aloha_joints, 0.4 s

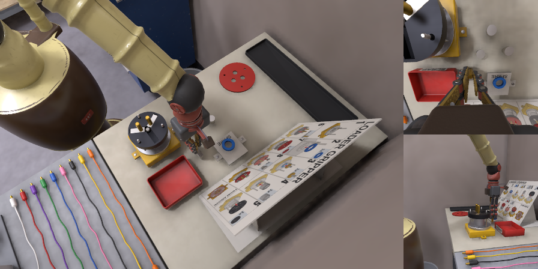R joints -4 27 31 79 -1 44 -149, 664 46 63, 0 -1 -100, 44 90 -1, 10. Torso joints 255. Base. Camera 851 -189 784, -23 35 -91, 89 45 -5
[-0.074, 0.464, 0.536, 1.371, -0.009, 0.762, -2.603, 0.08, 0.255, 0.000, 0.000, 0.000]

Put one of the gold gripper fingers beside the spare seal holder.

[-0.071, 0.477, 0.546, 1.370, -0.001, 0.738, -2.612, 0.00, 0.255, 0.000, 0.000, 0.000]
